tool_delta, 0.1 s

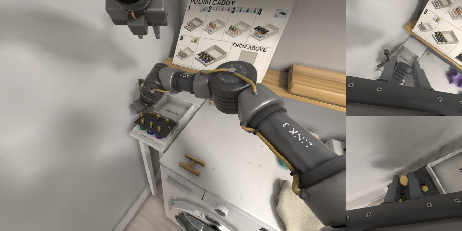R -160 458 560, -40 81 43, 74 0 68, 19. L -64 88 428, 4 63 78, 100 1 -5, 35. Base. Head -3 41. Camera 557, 0 66 75, 100 0 0

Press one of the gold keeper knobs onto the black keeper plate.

R497500505500500500491 L500500500 B500500500 E500500
